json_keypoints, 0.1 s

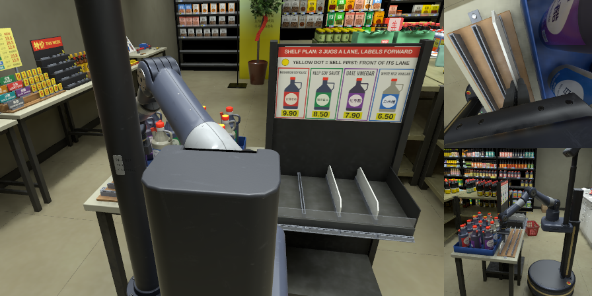R 510 421 70, 1 0 -100, 100 -1 1, 3. Base. Camera -423 -52 642, 89 15 -44, 16 -99 -2
{"arm": {"points": [509.1, 421.7, 190.2, 498.0, 421.6, 70.2, 521.4, 421.4, 70.3]}, "base": [0.0, 0.0, 0.000]}

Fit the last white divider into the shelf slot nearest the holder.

{"arm": {"points": [504.3, 415.4, 227.1, 495.0, 415.5, 107.0, 515.3, 415.3, 107.1]}, "base": [0.0, -0.1, 0.000]}
